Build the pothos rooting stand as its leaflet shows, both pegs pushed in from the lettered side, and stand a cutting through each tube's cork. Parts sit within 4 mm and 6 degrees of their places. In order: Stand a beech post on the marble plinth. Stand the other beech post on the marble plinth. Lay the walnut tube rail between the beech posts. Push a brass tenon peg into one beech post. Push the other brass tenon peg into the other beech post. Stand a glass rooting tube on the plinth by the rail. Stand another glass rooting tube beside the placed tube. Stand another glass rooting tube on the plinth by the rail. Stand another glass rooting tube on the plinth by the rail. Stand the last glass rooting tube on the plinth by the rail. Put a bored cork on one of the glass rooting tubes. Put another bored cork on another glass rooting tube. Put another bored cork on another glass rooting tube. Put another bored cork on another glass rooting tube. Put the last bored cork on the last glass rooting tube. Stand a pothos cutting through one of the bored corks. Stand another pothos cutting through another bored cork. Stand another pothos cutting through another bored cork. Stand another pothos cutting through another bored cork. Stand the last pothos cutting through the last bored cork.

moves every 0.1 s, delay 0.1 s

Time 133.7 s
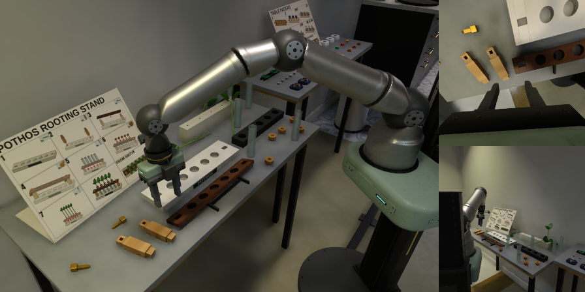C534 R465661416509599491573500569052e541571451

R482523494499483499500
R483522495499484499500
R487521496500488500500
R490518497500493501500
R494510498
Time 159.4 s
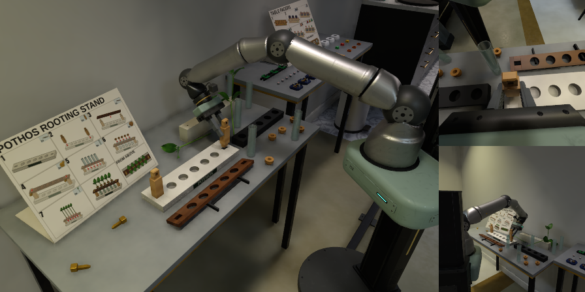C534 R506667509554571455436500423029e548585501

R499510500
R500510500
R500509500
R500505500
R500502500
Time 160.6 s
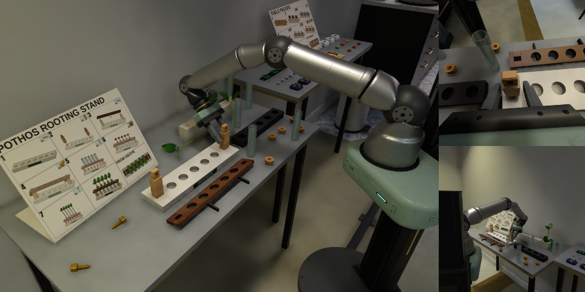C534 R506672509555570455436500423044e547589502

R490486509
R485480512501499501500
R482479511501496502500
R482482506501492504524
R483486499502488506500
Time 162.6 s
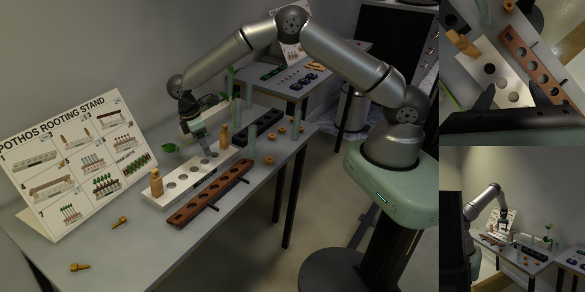C534 R489665481531595495529486405068e549563481

R503508475494484507500
R504508476494484506500
R505509476493483506500
R506508477493484506500
R506508478493485505500
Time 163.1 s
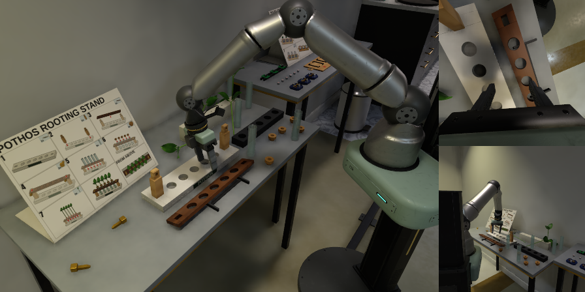C534 R491670467520598493560482422068e551558480

R506509480494487504500
R507510484495491503500
R505508490497494501500
R502504496
hold
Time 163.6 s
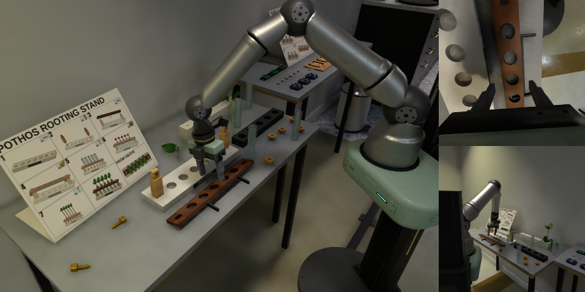C534 R495675458516598487576480438068e552559482

hold
hold
R502511498
R504523497
R504524497
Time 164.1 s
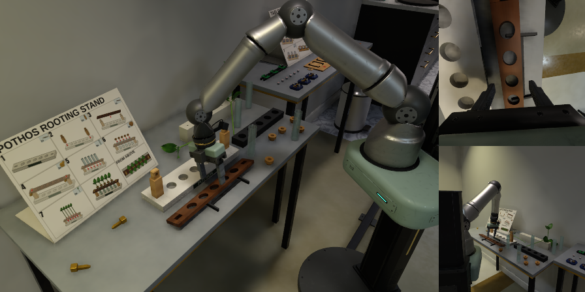C534 R495679457516598487576479439068e551560482

R503518498
R502510499
hold
hold
R500499500500500501460
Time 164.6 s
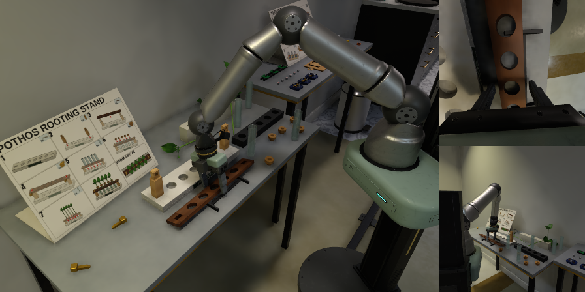C534 R497686456516598487576479439068e548564482

R500500500500500500460
R500500500500500500460
R500500500500500500490
R500499500500500500490
R500492500500500500490
R499482500e508489503
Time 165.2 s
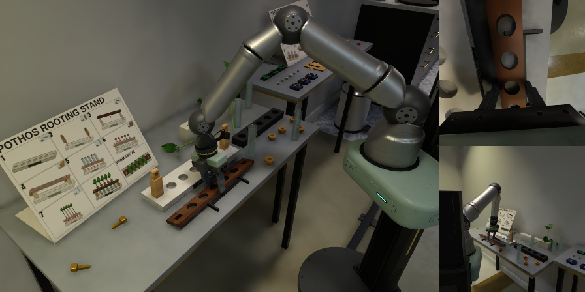C534 R497685456516598487576480439052e548563482

R497470503502501503500e513480501
R494460508504501505500
R492455511505500506500
R488456514505500506500
R483459520506501506500
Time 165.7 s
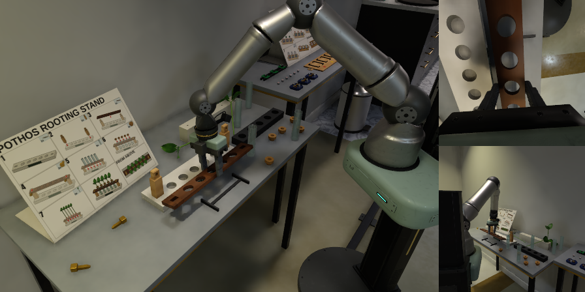C534 R494668459509599492577488437052e556551480

R479464525506501507500
R476475530506500507500
R474487532505500507500
R480499524504500505500
R489507514503500503500
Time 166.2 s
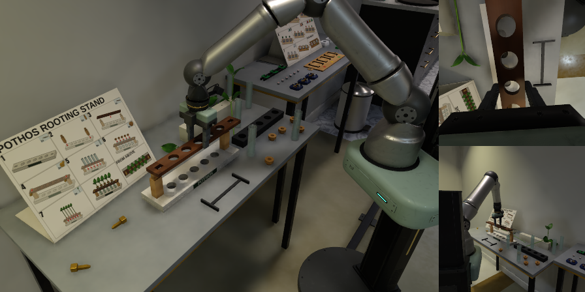C534 R482651474496600503577505436052e561545479

R495507506
hold
hold
hold
R500504499
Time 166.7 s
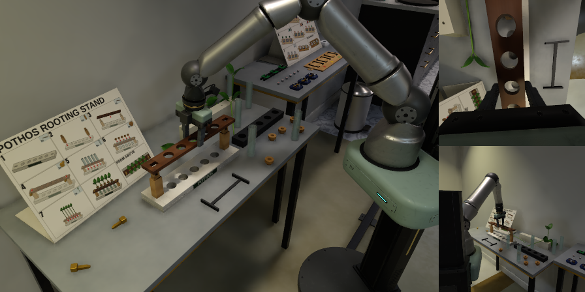C534 R479653477494600506577508436052e560547480

R499507499
R499509499
R500510500
R501512500
R500514500
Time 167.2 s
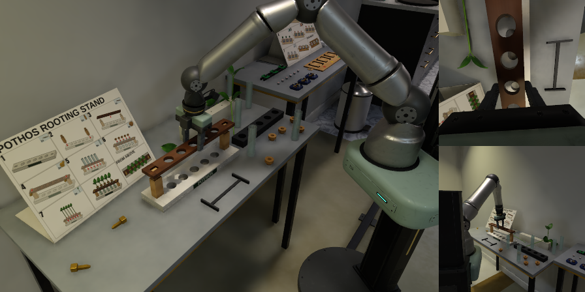C534 R479658477494600506577508436052e558549480

R500513500500500501500
R500510500
R500505500
hold
hold
R500501500500500500515
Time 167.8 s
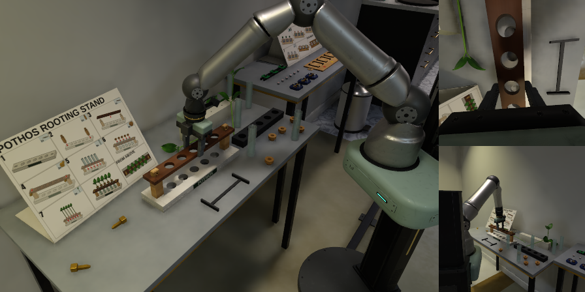C534 R479663477493600506577509436052e556552480

hold
hold
hold
R500493499
R501483499
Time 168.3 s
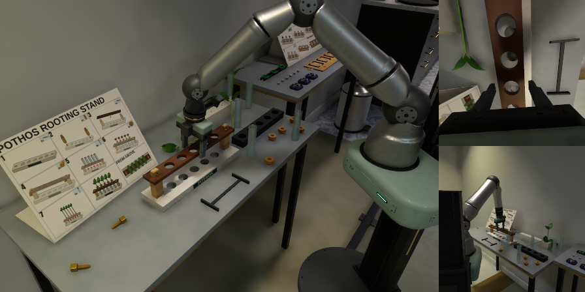C534 R479663477493600506577509436067e556552480

R499478495501498499500
R495482487502494498500
R490488480503490497500
R488491479505486496500
R488494479506484496471
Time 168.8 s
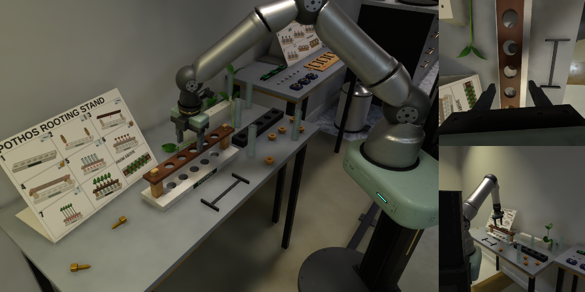C534 R476654471496600509584508446067e557549477

R488495478507483497500
R487496478507483497500
R486496477507483497500
R486497478507483498500e490511485
R486497478507483499500
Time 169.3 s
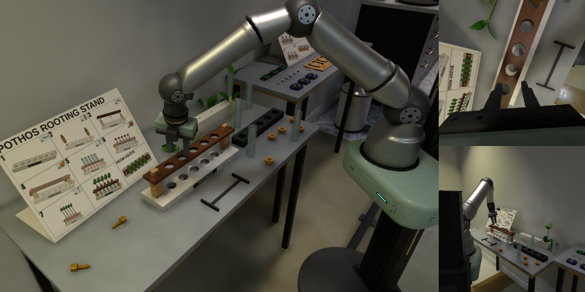C534 R469651458497598521597508478038e550554467

R486498477507483499500
R485498476507483499500
R484499477508483500500
R484500477508483501500
R484500476507483501500
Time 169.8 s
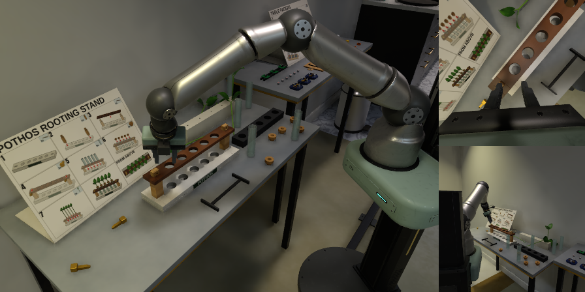C534 R460650446490594532599507512038e545560457

R484500476507483501500
R484502476507483502500
R483503476507483503500
R483503476507483503500
R483504476507483503500
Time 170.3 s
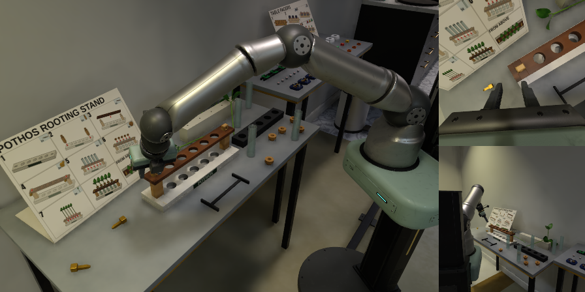C534 R451651432475589539589505544038e542566446

R483504476506483504500
R483506475506482504500
R483506476506483505500
R483508476505483505500
R483509476505483505500
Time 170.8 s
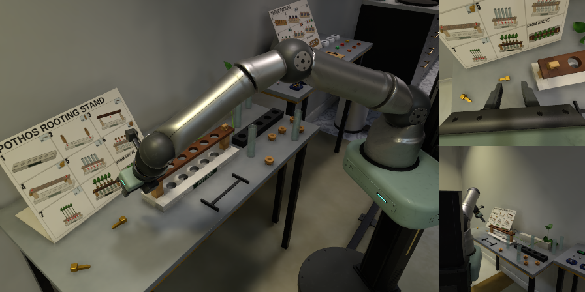C534 R441654419456581538570504572038e541572437

R484509476505483506500
R484511476504482506500
R484511477504483506500e497511494
R484513477504483507500e497512494
R485514477503483507500
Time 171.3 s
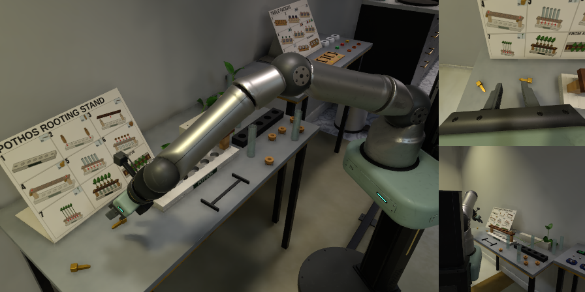C534 R432660405437572527542502591038e540578431

R485515478502483507500
R485516480502483508500
R486517480502482508500
R486517481501482507500
R487519483501483507500
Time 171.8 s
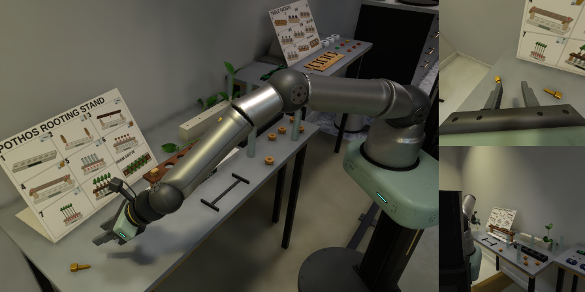C534 R424669393421561506509501600038e538586427

R488520483500484508500
R489520485500486506500
R489520489500491504500
R491514494499496502500
R496506498499498501500
